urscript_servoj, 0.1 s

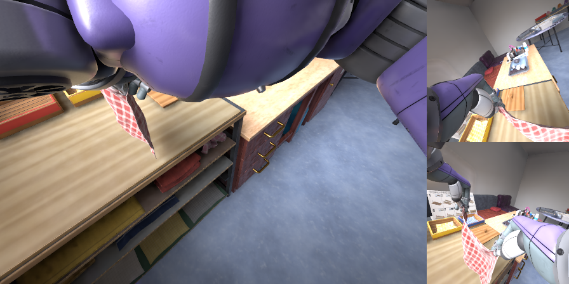R joints 133 2 -78 119 50 -113 129, 443 137 274, 32 34 -89, 92 -32 21, 0, tips 13 45 124, 21 48 125, 4 51 127, -13 47 122. L joints 135 67 -74 104 86 -69 22, 573 257 310, 16 -10 -98, -93 31 -18, 0, tips 13 -53 120, 23 -49 125, 3 -52 128, -13 -47 122. Torso joints 298. Base. Head 0 50. Camera 196 0 435, 64 0 -77, 0 -100 0
servoj([2.3273, 0.0263, -1.3548, 2.0732, 0.8682, -1.9699, 2.2526]) # right
rq_move(255) # right
set_thumb([0.013, 0.045, 0.124]) # right
set_index([0.021, 0.048, 0.125]) # right
set_middle([0.004, 0.051, 0.127]) # right
set_ring([-0.013, 0.047, 0.122]) # right
servoj([2.3602, 1.1682, -1.2881, 1.8147, 1.5068, -1.1997, 0.3882]) # left
rq_move(255) # left
set_thumb([0.013, -0.053, 0.120]) # left
set_index([0.023, -0.049, 0.125]) # left
set_middle([0.003, -0.052, 0.128]) # left
set_ring([-0.013, -0.047, 0.122]) # left
set_torso([0.298])
set_base([0.000, 0.000, 0.0000])
set_head([0.0016, 0.8720])

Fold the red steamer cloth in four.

servoj([2.4699, -0.0521, -1.3693, 1.9777, 1.0553, -1.9148, 2.2184]) # right
set_thumb([0.021, 0.085, 0.098]) # right
set_index([0.018, 0.024, 0.112]) # right
set_middle([0.005, 0.035, 0.118]) # right
set_ring([-0.013, 0.048, 0.122]) # right
servoj([2.3306, 1.2678, -1.2839, 1.7812, 1.6855, -1.1601, 0.1218]) # left
set_thumb([0.020, -0.081, 0.101]) # left
set_index([0.017, -0.024, 0.111]) # left
set_middle([0.006, -0.034, 0.118]) # left
set_ring([-0.013, -0.048, 0.122]) # left
set_base([0.000, 0.000, 0.0002])
set_head([0.0006, 0.8725])
